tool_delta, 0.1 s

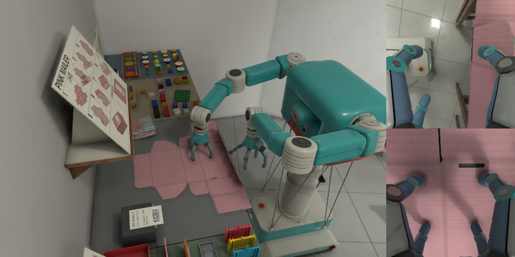R 35 926 944, 0 100 0, 84 0 -55, 101, tips 0 -57 123, 57 0 124, 0 57 123, -57 0 123. L 250 874 831, -1 97 -26, -55 -22 -81, 100, tips 0 56 123, 57 0 123, 0 -57 123, -96 0 109. Base. Camera 1721, 0 64 77, 100 0 0

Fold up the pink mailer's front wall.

R500500517500499499499t500501501i494500501m500500500r499500501 L527478484499501499501t500500500i500500500m500500500r501500500
